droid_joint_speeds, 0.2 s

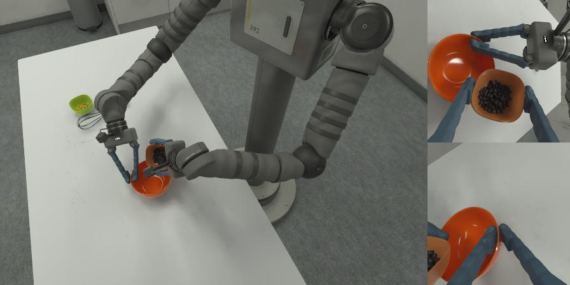R joints 29 28 -30 87 -132 71 -45, 622 -113 51, 36 65 -66, 75 -63 -21, 3. L joints 36 12 -37 90 -143 96 -13, 529 -74 116, 0 -73 -68, -46 -61 65, 85. Camera 773 393 883, -43 -40 -81, -67 74 0

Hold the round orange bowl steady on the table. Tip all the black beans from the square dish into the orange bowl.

[0.00, 0.00, 0.00, 0.00, 0.00, 0.00, 0.00, 1.00, 0.01, 0.01, -0.01, 0.00, 0.02, -0.02, 0.01, 0.39]
